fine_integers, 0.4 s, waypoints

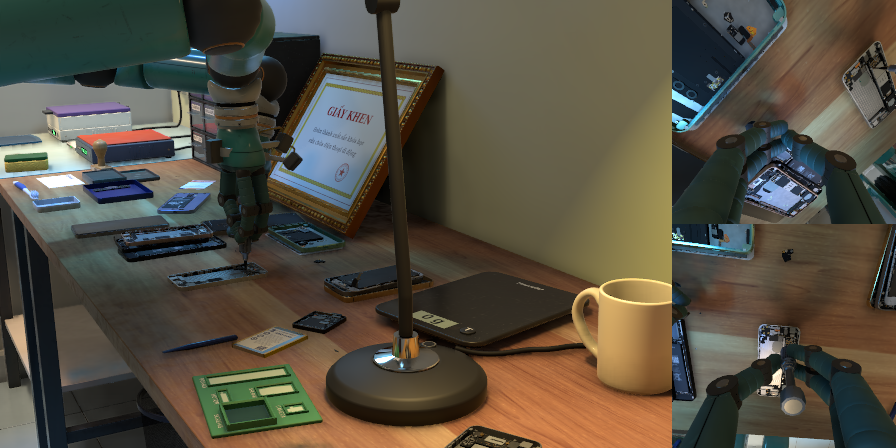R 506 -72 66, 1 0 -100, 16 -99 0, 4, tips 0 -10 145, 12 11 146, -12 12 145. L 549 66 34, -28 -12 -95, -70 -65 29, 0, tips 0 6 145, 12 -4 146, -12 -3 146. Base. Camera 71 -1256 391, 43 87 -25, 90 -45 -2
50616,-7199,6643,31286,2459,87,386,0,-975,14511,1152,1084,14583,-1151,1159,14547,54866,6563,3392,26489,-11769,-3050,0,0,568,14511,1151,-393,14625,-1151,-319,14633,0,0,0

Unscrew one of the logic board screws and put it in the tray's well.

50592,-7203,6986,31284,2469,71,0,0,322,13913,1151,185,14286,-1152,-41,14049,54897,6547,3378,26489,-11768,-3052,0,0,388,14444,1151,-241,14542,-1151,-162,14586,-3,2,-1
